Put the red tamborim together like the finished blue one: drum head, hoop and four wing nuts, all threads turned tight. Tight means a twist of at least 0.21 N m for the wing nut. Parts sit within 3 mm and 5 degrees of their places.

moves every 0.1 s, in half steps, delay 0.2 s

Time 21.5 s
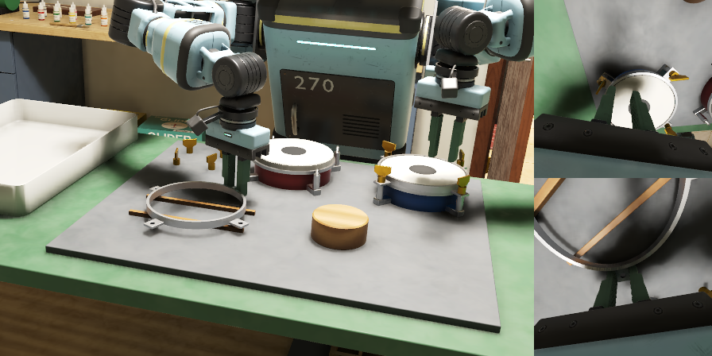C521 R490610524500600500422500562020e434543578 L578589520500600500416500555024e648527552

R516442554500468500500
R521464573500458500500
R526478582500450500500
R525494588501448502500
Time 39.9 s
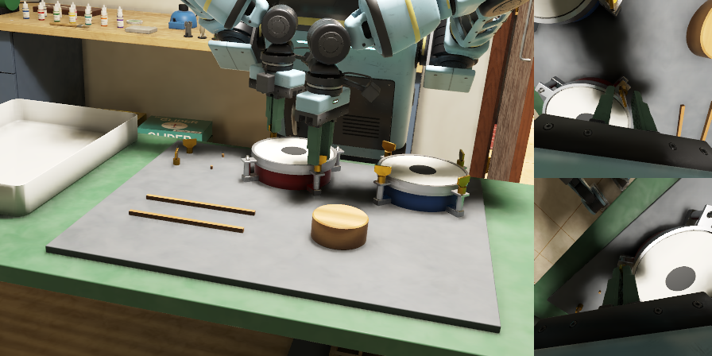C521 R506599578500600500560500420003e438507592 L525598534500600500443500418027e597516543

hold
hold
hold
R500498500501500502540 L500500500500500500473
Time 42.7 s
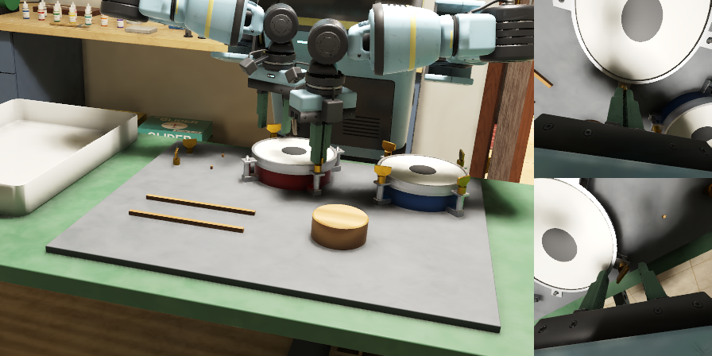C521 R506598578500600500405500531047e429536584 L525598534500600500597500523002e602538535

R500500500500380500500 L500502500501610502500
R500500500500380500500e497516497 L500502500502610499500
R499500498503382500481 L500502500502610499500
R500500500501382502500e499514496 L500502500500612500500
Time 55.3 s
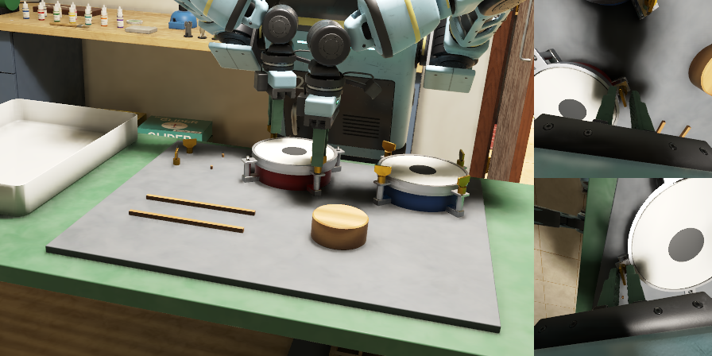C521 R506599577500600499527499404027e435514590 L525599533500600501478501402008e597515543

R500502500500450500500e497506497 L500500500498550501500
R500502500500406500500 L500502500500594500500
R500500500502386499500 L500502500500614500500
R500500500502382499500e489526493 L500502500501618502500e510526487
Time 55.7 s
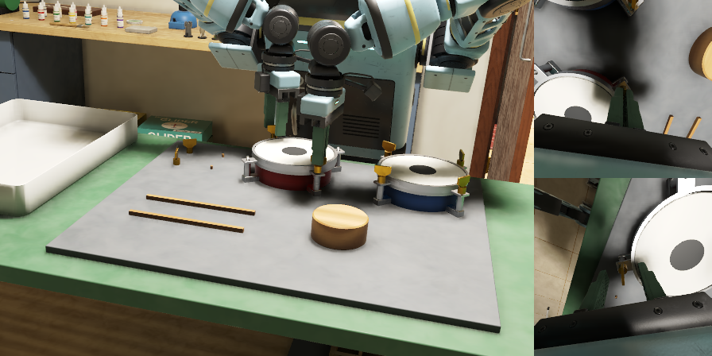C521 R506599577500600500559500419047e435516589 L525599533500600500445500417002e598518542

R500500500500380500500 L500502500503618500500
R500500500500380500500 L500502500501618502500
R500500500502382499500e491524495 L500502500501618502500
R500500500500382500500 L500502500500618500500
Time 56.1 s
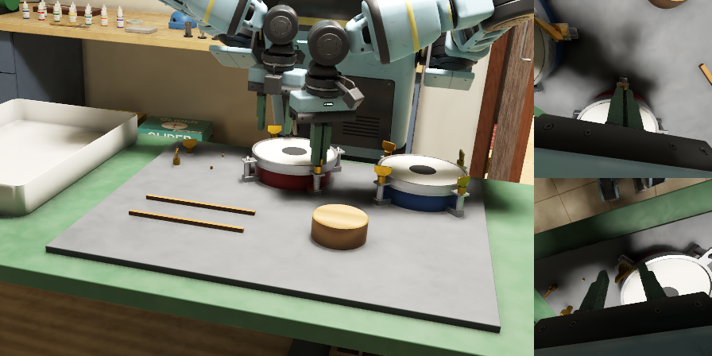C521 R506599578500600500600500496047e432522587 L525599533500600500401500490002e600524539

R500500500500380500500 L500502500502618499500e506522492
R500500500502380499500 L500502500502618499500
R500500500502382499500e495518497 L500502500503620500500
R500500500500382500500 L500502500503620500500
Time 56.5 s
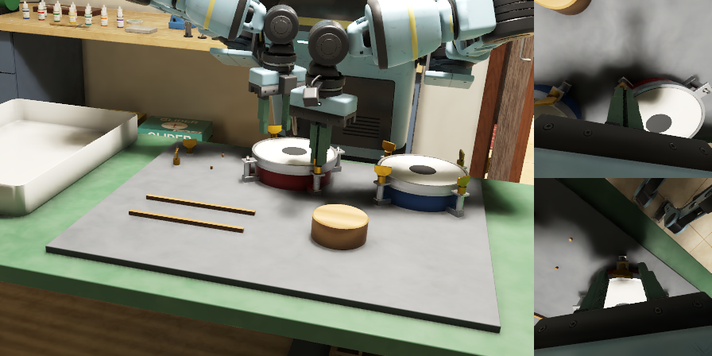C521 R506599578500600500566500575047e431527586 L525599533500600500429500571002e601529537

R500500500500380500500 L500502500500618500500e503518495
R499502498500380500500 L500502500500618500500
R499502498501382502500e498518494 L500502500501618502500
R500500500503382500500 L500502500503618500500
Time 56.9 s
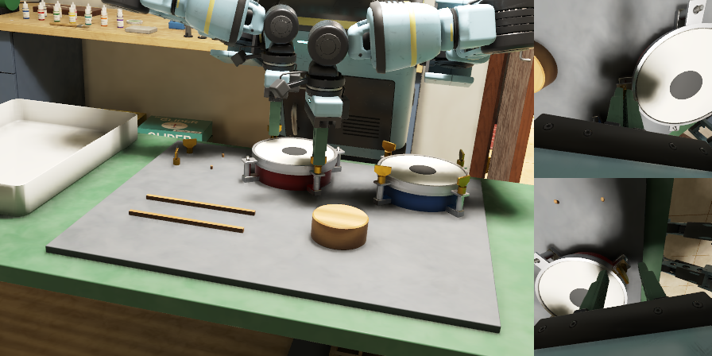C521 R506599578500600500494500600047e430530585 L525599533500600500500500600002e602532536

R500500500502380499500e497516497 L500502500501618502500e502514499
R500500500502380499500 L500502500501618502500
R500500500500380500500e497514497 L500502500501620502500
R502500499500382500500 L500502500501620502500
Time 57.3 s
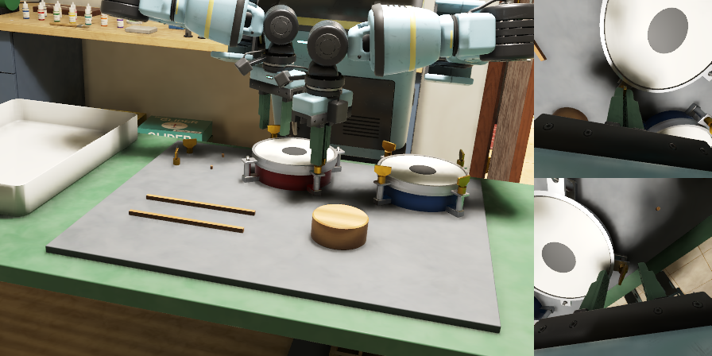C521 R506599578500600500418500557047e429535584 L525599533500600500577500563002e602536535

R500500500500382500500 L500502500503618500500
R500500500501380502500e497514497 L500502500502618499500e499510496
R500500500503380500500 L500502500502618499500
R500500500503382500481e500510497 L500502500503618500500
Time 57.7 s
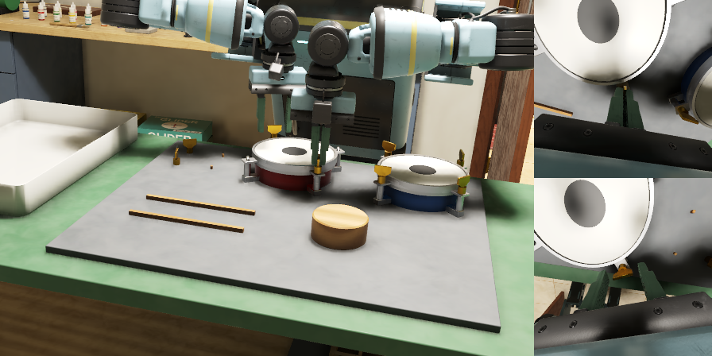C521 R506599578500600500408500461047e429539583 L525599533500600500595500469002e603540534

R500502500500382500500 L500502500503618500500
R500502500500390500500 L500502500500610500500e502508499
R500500500500430500500 L500502500500570500500
R500498500500474500500 L500502500500526500500
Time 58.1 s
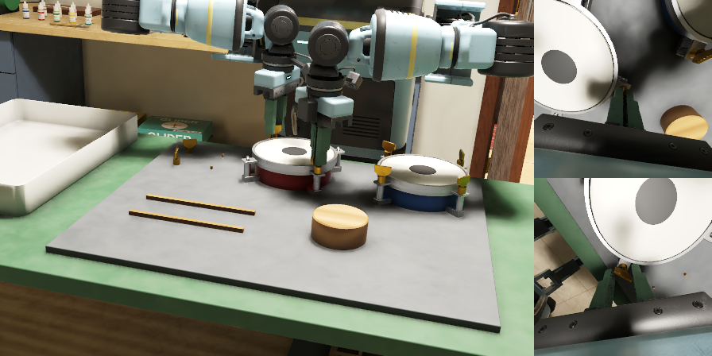C521 R506599578500600500470500405028e429543582 L525599533499600500538500408002e603543534

R500500500
hold
R502500499500502500472 L500502500500500500540
R502500499 L500502500500500500540
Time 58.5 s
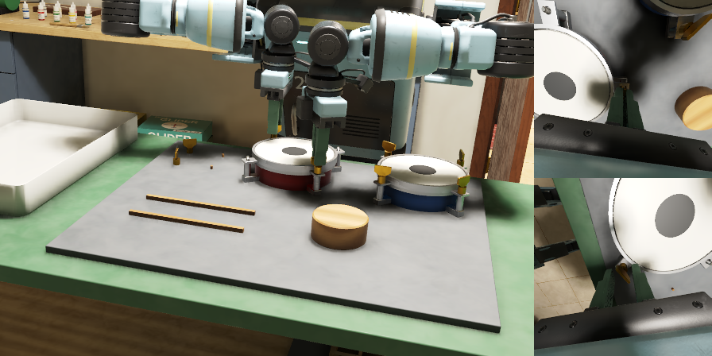C521 R506599578500600500481500402028e429543582 L525599533500600500527500404002e603543534

R500500497 L500502500500498500537
hold
R500500497500510500500 L500500500500492500500
R500500497500550500500e500492503 L499500498500450500500
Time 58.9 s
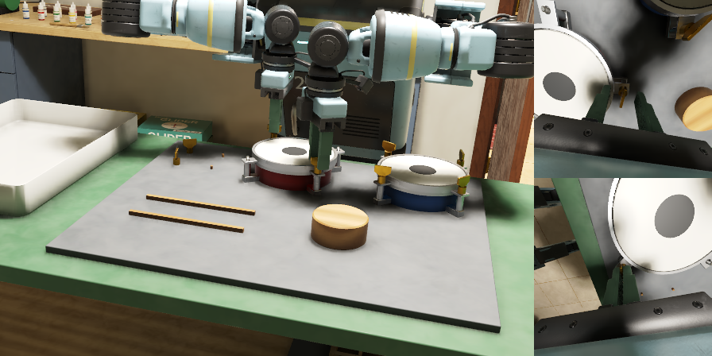C521 R506599578500600500480500402003e429543582 L525599533500600500528500404046e603543534

R500500497500594500500 L499500498500406500500
R500500497498616501500e500480503 L500500500500386500500
R499500498498620501500 L500500500500382500500
R502500499498620501500e498492501 L500500500500382500500e500484503
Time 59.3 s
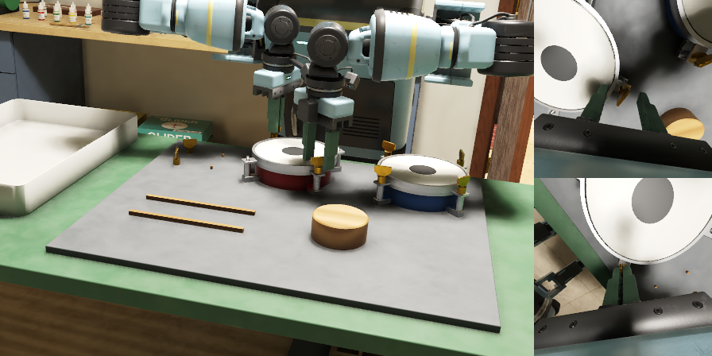C521 R506599577500600500430500429003e429541583 L525599533500600500576500435046e603542534

R502500499497620500500e503482503 L500500500500382500500
R502500499497620500500 L500498500499382498500
R502500499497620500500e504478505 L500498500500380500500
R500500500498620501500 L501504502502380499500
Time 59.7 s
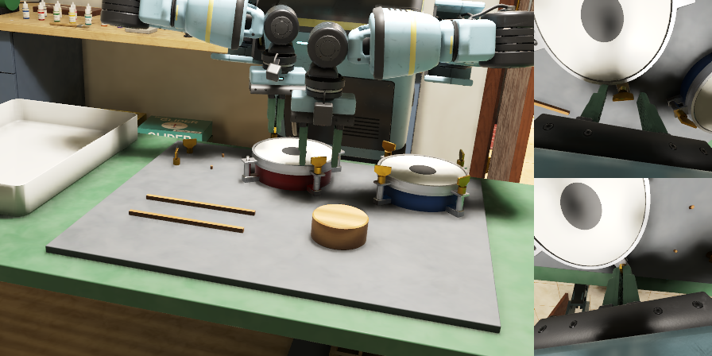C521 R506599577500600500401500511003e429537583 L525598533500600500598501518046e602537535

R500500500498618501500e504476505 L502500499500382500500
R500500500498618501500 L500498500499382498500
R500500500498620501500 L500498500499382498500
R502500499498620501500e507480502 L500500500500382500500e497482505
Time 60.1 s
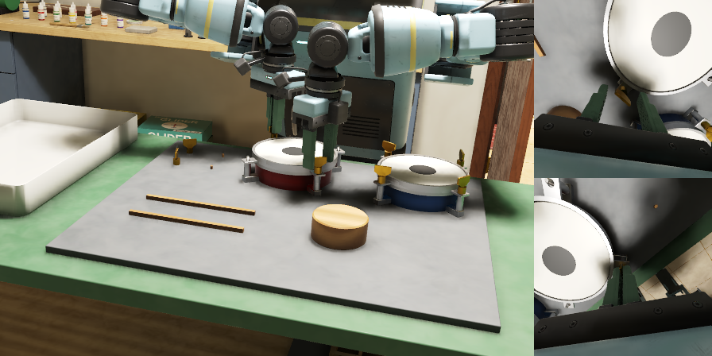C521 R506599577501600500446500584003e429533584 L525599533500600500547500588046e602535535

R502500499500620503500 L502502499500382500500
R502500499500620503500 L502500499499382498500
R499500498498618501500e509476505 L502500499499382498500
R499500498498618501500 L500498500498380501500
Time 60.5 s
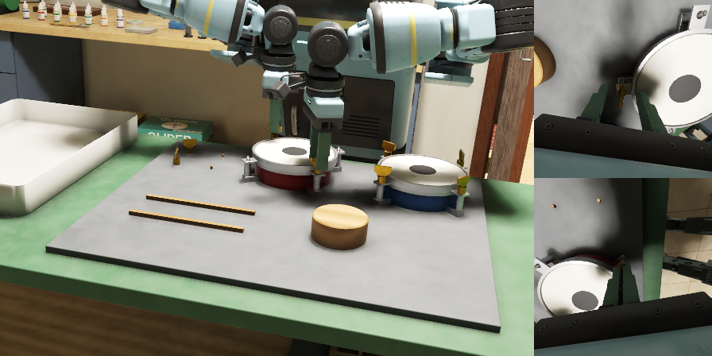C521 R506599577501600500533500595003e430530585 L525599533500600500462500592046e601532536

R500498497498620501500e509474505 L500500500500380500500e495474509
R502498499498620501500 L500500500500382500500
R500498500498620501500e509476505 L500500500499382498500
R500498500498620501500 L500500500499382498500
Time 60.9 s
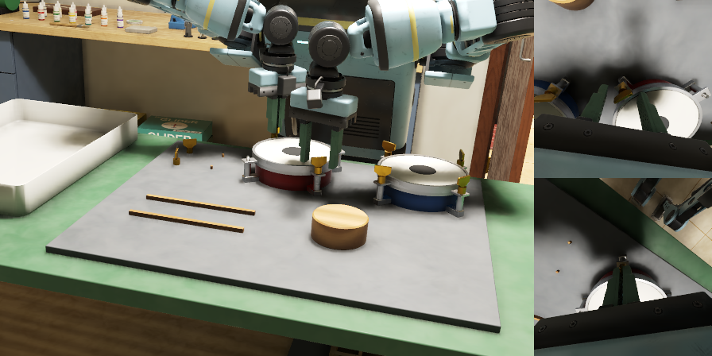C521 R506599577500600500594500534003e432524586 L525599533499600500404499528046e601526538

R500498500498618501500e509472508 L500500500500382500500
R500498500498618501500 L500500500500382500500
R499498498498620501500e512468508 L500500500500382500481e489470515
R499498498498620501500 L500500500500382500500
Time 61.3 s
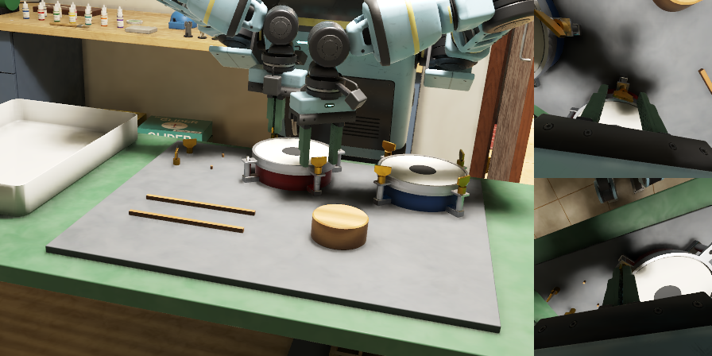C521 R506599577500600500586500448003e433519588 L525599533500600500418500443046e599521540

R500498500498612501500 L500498500500390500500
R500498500498570501500 L500500500502430499500
R500498500
R500500500501504502500 L500500500500496500500
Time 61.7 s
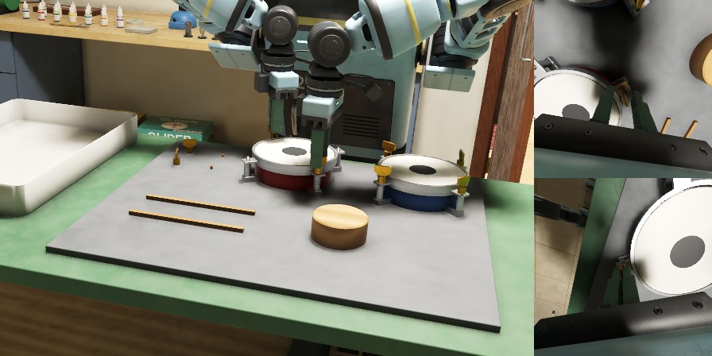C521 R506599577500600500528500404003e435514589 L525599533499600500478500403027e597516543

hold
hold
R500498500500498500540 L502500499500502500472
R500498500500498500540e504492505
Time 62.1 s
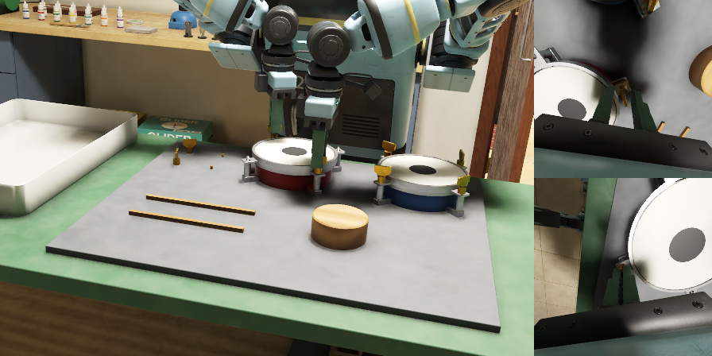C521 R506599577500600500526500403003e435514589 L525599533500600500480500402027e597516543

R500498500498500501540e505492503
R500500500498492501529e502498499 L500500500500508500500
R500500500500450500500e493512495 L500500500500550500500
R500502500503406500500 L500500500500596500500
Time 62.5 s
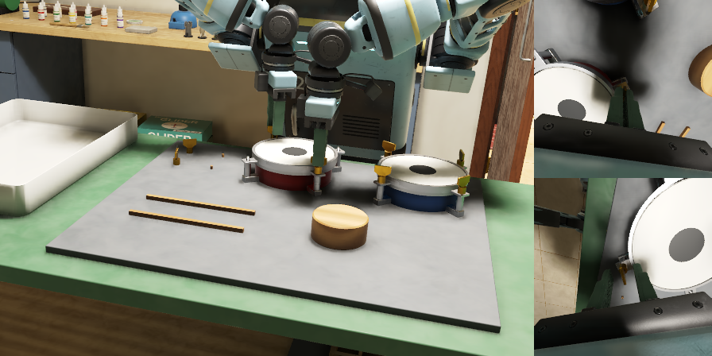C521 R506599577500600499529499404047e436514590 L525599533499600500477500403003e597516543

R500502500501386502500e491528489 L500500500500616500500
R500500500500382500500 L500500500500618500500e510522490
R500500500502380499500 L500500500500618500500
R500500500502386499500e492524494 L500500500501614502500
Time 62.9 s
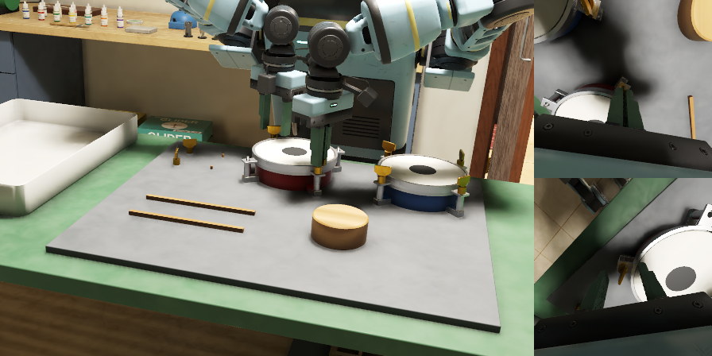C521 R506599577500600500588500452047e434519588 L525599533500600500415500448002e599522540

R500500500500416500500 L500500500501586502500
R500500500500444500500 L500500500500556500500
R500500500500458500500 L500500500502542499500
R500500500500462500500 L500500500500540500500
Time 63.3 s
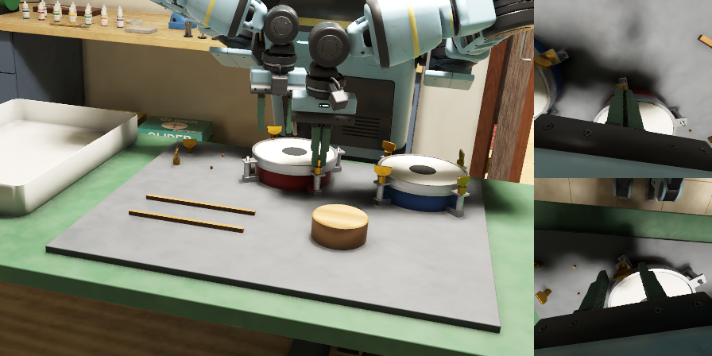C521 R506599577500600500599500516047e432523586 L525599533500600500401500511002e600526538

R500500500500462500500 L500500500500540500500
R500500500500456500500e497504500 L500500500500544500500
R500500500502428499500 L500500500500572500500e502512496
R500500500502398499481 L500500500501602502500
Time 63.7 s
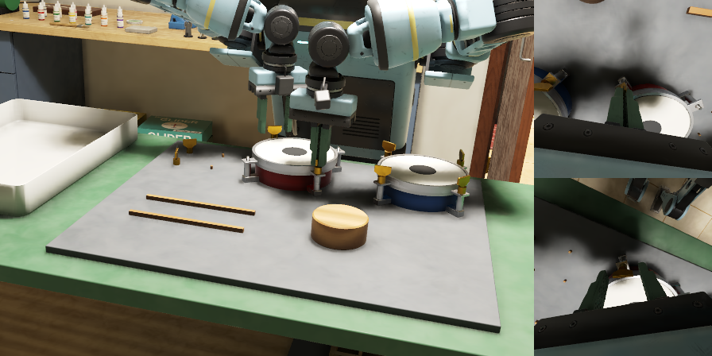C521 R506599577500600500591500541047e432525586 L525599533500600500407500537002e601527538

R500500500500384500500e495520494 L500500500503616500500e503518495
R500500500500390500500 L501500502500612500500
R500500500500432500500 L501500502500570500500
R500500500500476500500
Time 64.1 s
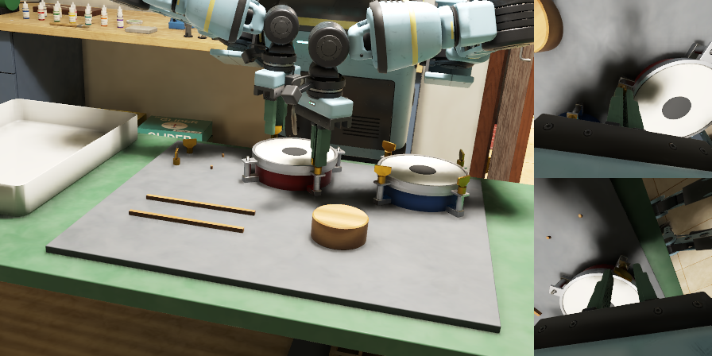C521 R506599577500600500530500595028e430529585 L525599533500600500466500594002e602532536

L498500501500504500500
hold
hold
hold
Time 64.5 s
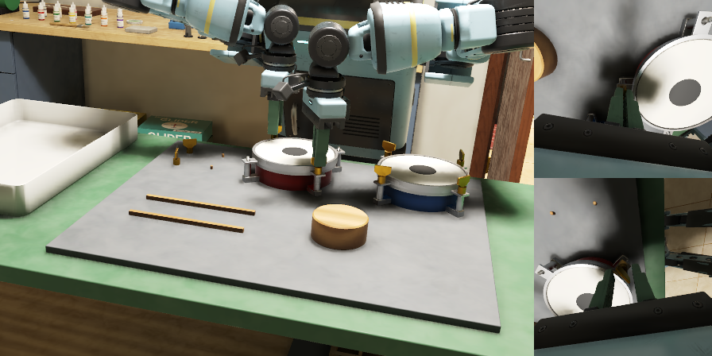C521 R506599577500600500520500598028e430530585 L525599533500600500477500597002e602532536

R498500501500500500472
hold
hold
R500500500500508500500
R500500500500544500500e503488503
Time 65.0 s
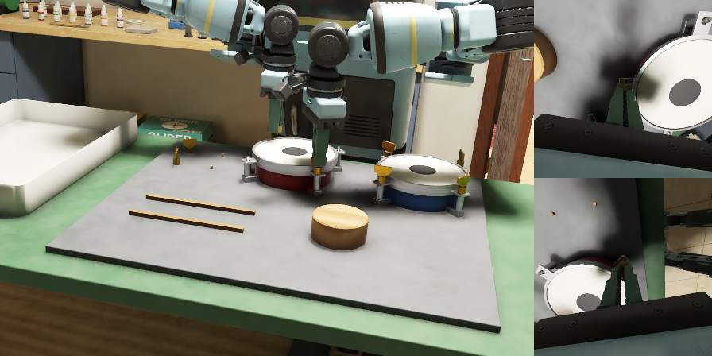C521 R506599577500600500520501598003e430530585 L525599533500600500477500597002e602532536

R500500500500584500500
R500500500500602500500
R500502500500604500500e507480505 L500500500502508499500
R499502498498606501500 L500500500502546499500
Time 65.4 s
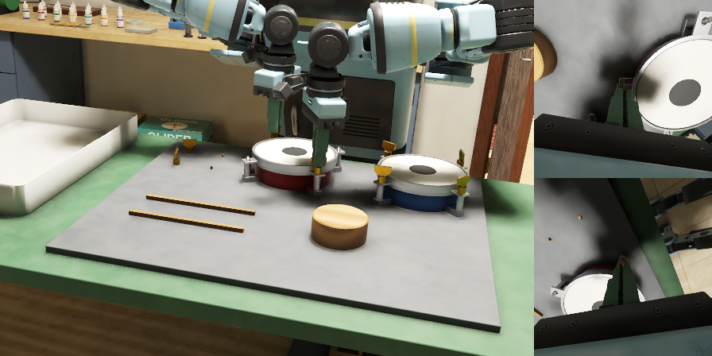C521 R506599577500600500566500575003e431528586 L525599533500600500477500597002e602532536

R499502498498606501500 L500500500501584502500
R499502498498606501500e507478505 L500500500501602502500e503510497
R499502498498602501500 L500498500500606500500
R499502498498586501500 L500498500501606502500
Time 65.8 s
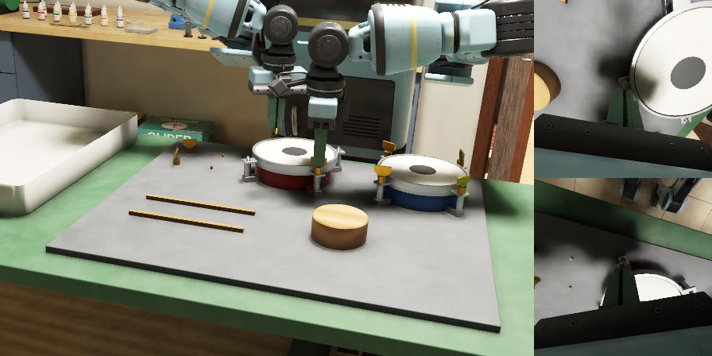C521 R506599577500600500600500506003e432523587 L525599533500600500529500596002e602535536

R499502498498566501500 L500500500503606500500
R499502498498550501500e508484504 L500498500503606500500
R499502498498538501500 L500498500501606502500e502506499
R499502498498524501500 L501498502501606502500
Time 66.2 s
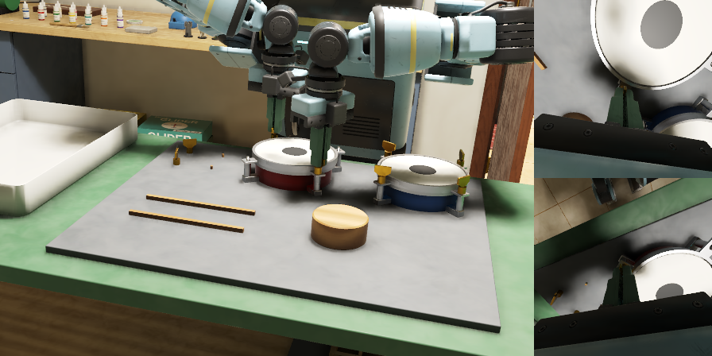C521 R506599577501600500590500456003e433520588 L525599533500600500589500546002e602538535

L501498502502604499500
L501500502502588499500
L501500502502568499500
L501498502502550499500
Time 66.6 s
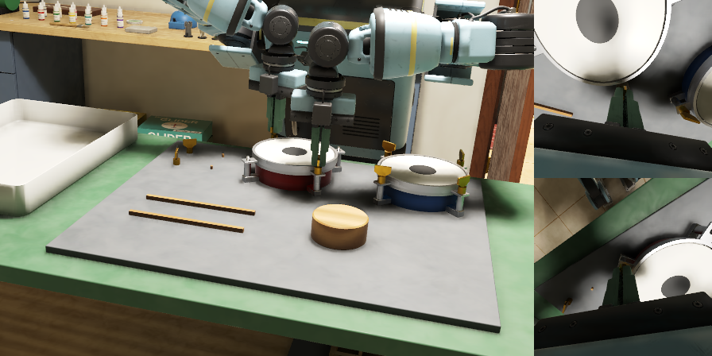C521 R506599577501600500585500448003e433519588 L525599533499600500597500475002e603540534

L501498502502538499500
L501498502502524499500
hold
hold
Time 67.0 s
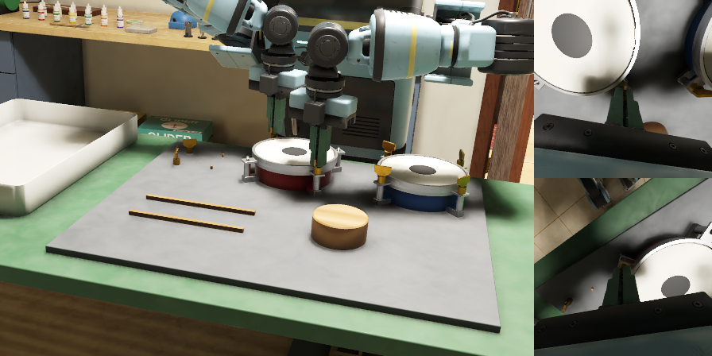C521 R506599577501600500585500447003e433519588 L525599533499600500586500450003e603542534

R500500500500500500500 L500500500500500500500
hold
hold
hold
R500500500500500500500 L500500500500500500500
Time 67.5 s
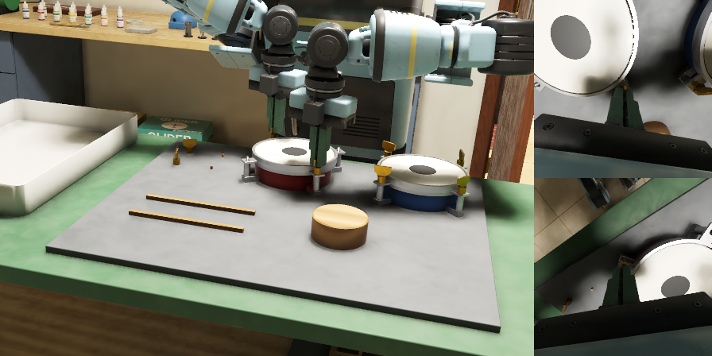C521 R507599577501600500585499448003e433519588 L525599533499600500587501450003e603542534

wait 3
R500500500500500500519 L500500500500502500519
hold
hold
L500500500500500500500
hold
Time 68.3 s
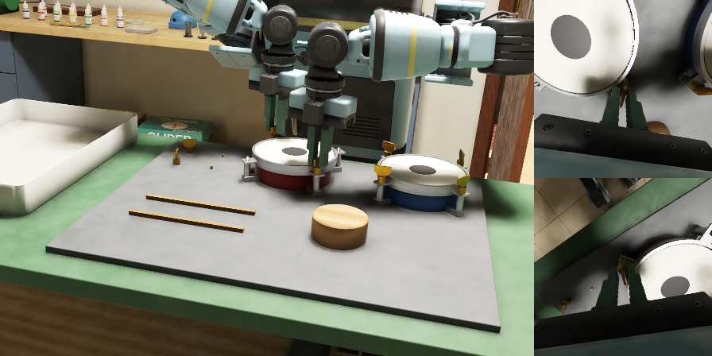C521 R507599577501600500586499448022e433519588 L525599533499600500586500450021e603542534

R497486500500502500500 L501484502500502500500
R493466498500502503500 L505458503502500499500
R471462490500494503500 L524446504502474499500
R438476481500482500500 L549454506499434498500
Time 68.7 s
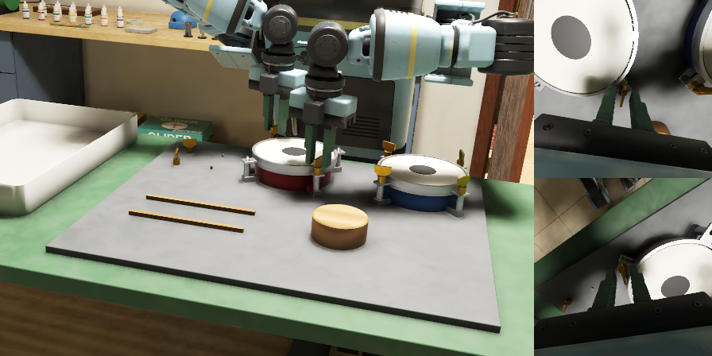C521 R506597577501600500585500447022e432517589 L525597533499600500586501449021e603540534

R412488474502476499500 L568474507499406498500e566474511
R401496470502472499500 L574490509500396500500e577478515
R399500469500470500500 L579498508500392500500e579484518
R399500469500470500503 L580500509502390499500e577486522
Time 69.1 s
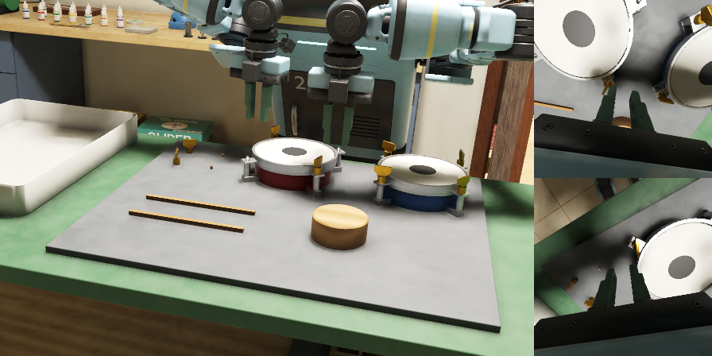C521 R491592573500600500591500459022e418523602 L536589534500600500600500499021e616534537

R398502470500472500500 L580500509502390499500
R398504470500472500500e462532557 L577500509499390498500
R413520473498474501500e473528543 L577500509499390498500
R438546481498482501500e480530526 L579500511500392497500
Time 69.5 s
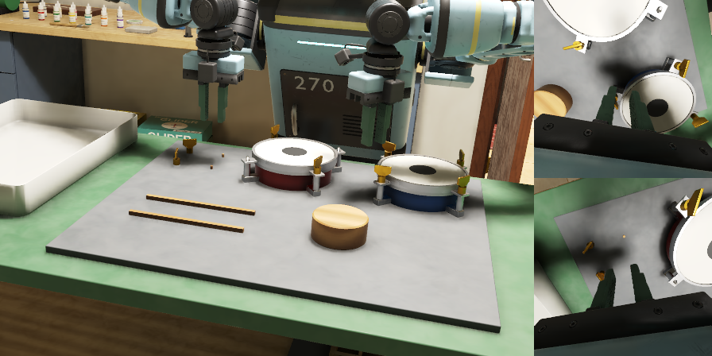C521 R469592566501600501598499480025e407531616 L554588536500600500569500573021e633532542

R466558489501490502500 L580500509502392499500
R488548495 L579500508500390500503
R499530498 L576500508499394498500e568502548
L572500509500400497500
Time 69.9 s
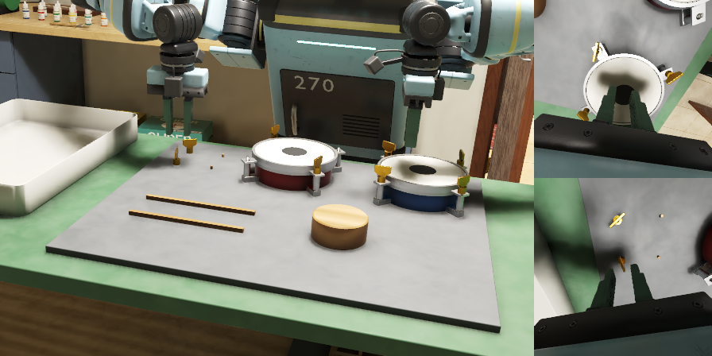C521 R457602562500600501600500491025e404537618 L571588538500600500493500600022e650532551

R500502500 L559500509502416499500
L543500506500438500500
L525500503499464498500
hold
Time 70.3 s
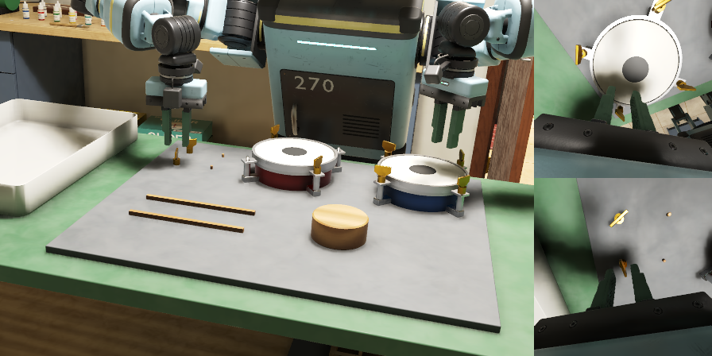C521 R457604562500600501600500491025e404538618 L585589540499600501432499573024e661535560

hold
R500502500500498500500 L500500500500500500500
R500514500499488498500
R499526498497480500500
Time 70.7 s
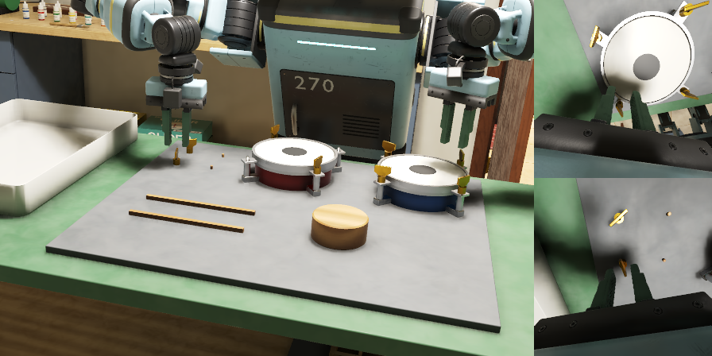C521 R457604562500600501600500491025e404538618 L587588540500600500424500565024e662535561

R499530498498484501500
R500524500
R500514500
hold
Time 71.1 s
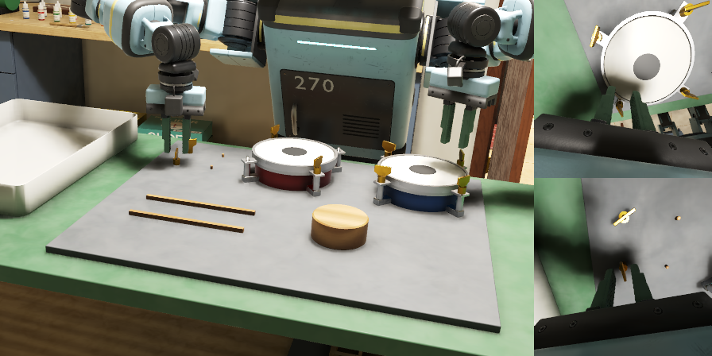C521 R457609562500600500600500502025e404540617 L588588540500600500424500565024e662535561

hold
R500500500500500500475
hold
hold
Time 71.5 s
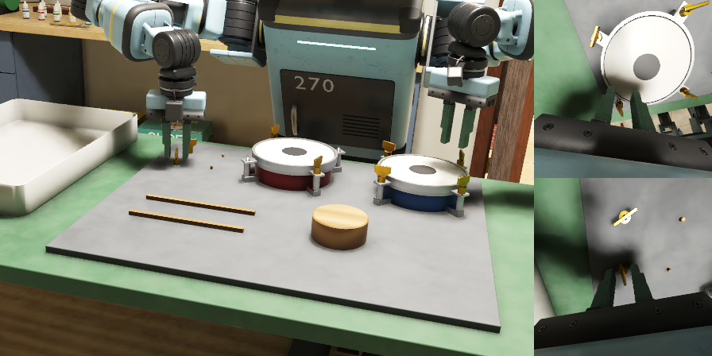C521 R457611562500600500600500502023e404541617 L588588540500600500424500565024e662535561

hold
hold
hold
R500476500
R506450501500496500500
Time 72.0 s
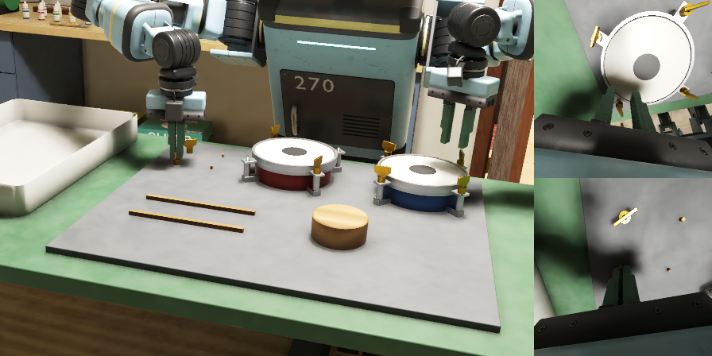C521 R457611562500600500600500502003e404541617 L588588540500600500424500565024e662535561

R524430501500478500500e511464494
R547426500502458499500e521454478
R575444500502432499500
R598470503500412500500
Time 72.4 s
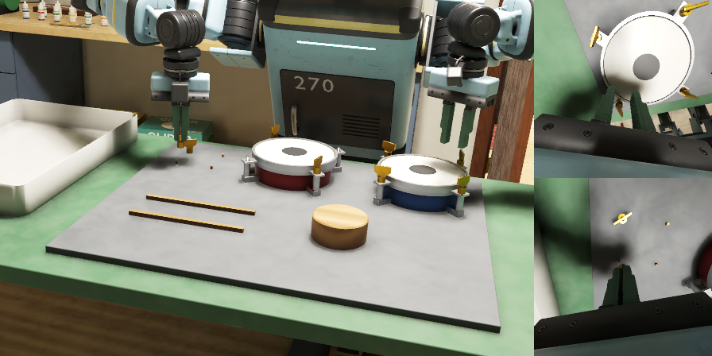C521 R462597562500600500598500518003e406534616 L587588540500600500424500565024e662535561

R609488504500402500500
R612498504500400500500e559482418
R612500504502400499500e569484417
R611500502502400499500e576490419
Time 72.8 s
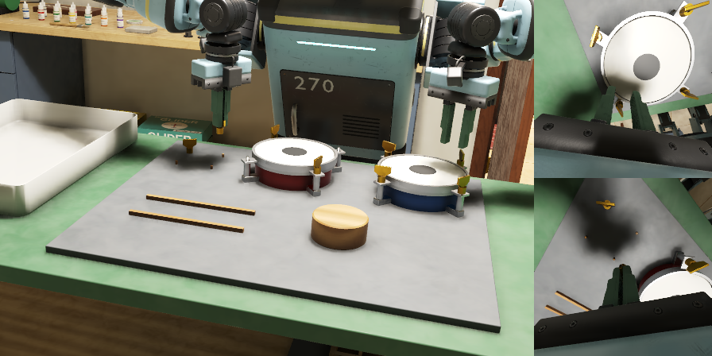C521 R485593563499600500562501578003e417529599 L588588540500600500424500565024e662535561

R611500502500400497500e580498424
R611500502500398497500e587502429
R611500502500398500500
R609500504500400500500
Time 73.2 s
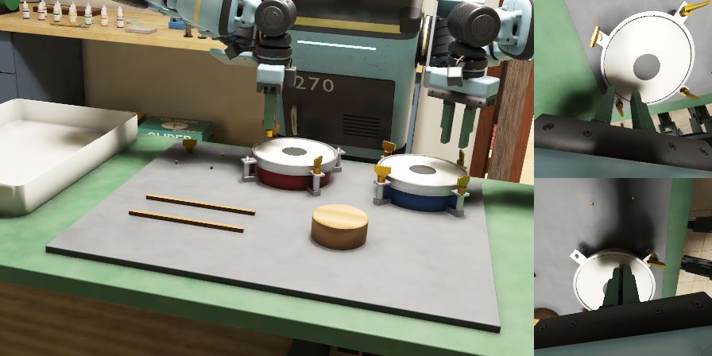C521 R509593564500600500491500600003e435528582 L588589540500600500424500565024e662535561

R603500503500406497500
R595500502502416499500e589512461
R574500502500434500500e569504474
R550500501499454498500
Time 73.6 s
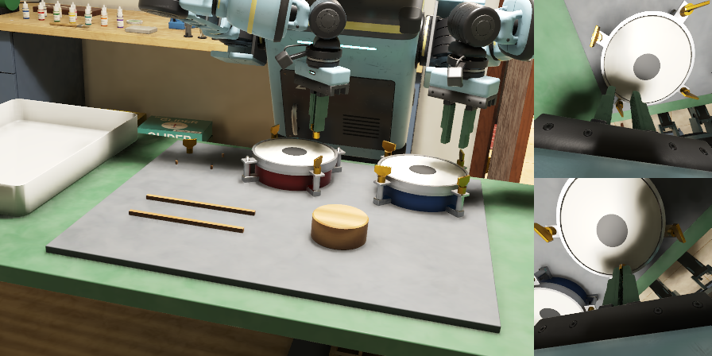C521 R532593565500600501428499570003e455531571 L588588540500600500424500565024e662535561

R523500499499476498500
R506500501
R500500500
hold
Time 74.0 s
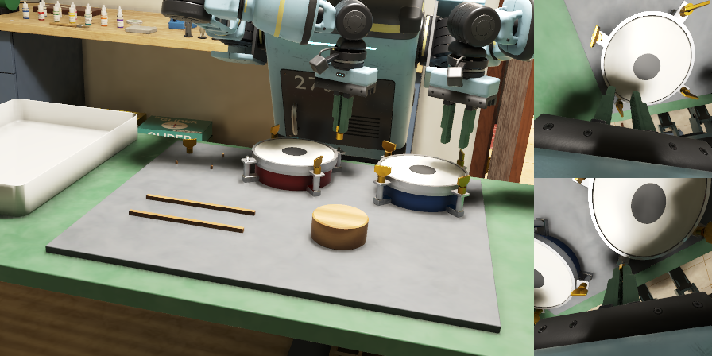C521 R539593565500600500415500552003e462531569 L587588540500600500424500565024e662535561

R500502500
R500514500
R501526502
R500524503
R501516502
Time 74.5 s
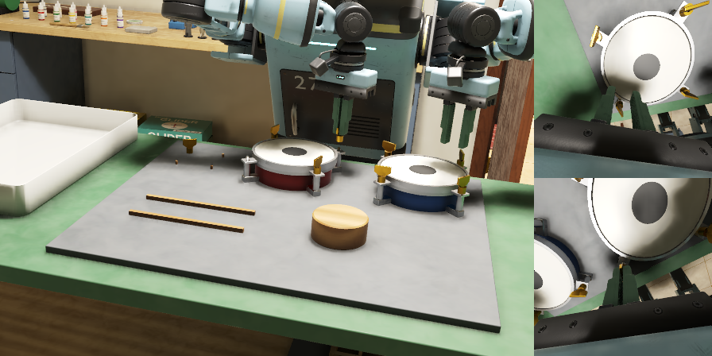C521 R539596565500600500415500553003e462533568 L588588540500600500424500565024e662535561

R500514500
R500514500501506502500
R500508500500542500500
R500506500500582500500e501482504
